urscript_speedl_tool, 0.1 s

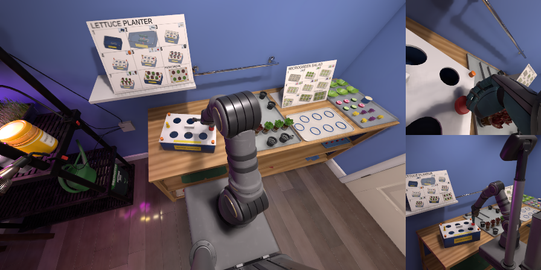R 58 635 514, 0 100 -1, 43 1 90, 0, tips 13 37 101, 19 48 103, 5 47 103. Base. Head -13 55. Camera 1516, 0 82 58, 100 0 0

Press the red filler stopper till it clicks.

speedl(in_tool([-0.117, 0.158, 0.027, 0.04, 0.03, 0.61]), a=5)
rq_move(198)
set_thumb([-0.015, -0.143, 0.039])
set_index([0.005, 0.127, 0.026])
set_middle([0.000, 0.126, 0.030])
set_base([0.000, 0.000, 0.00])
set_head([0.00, 0.00])
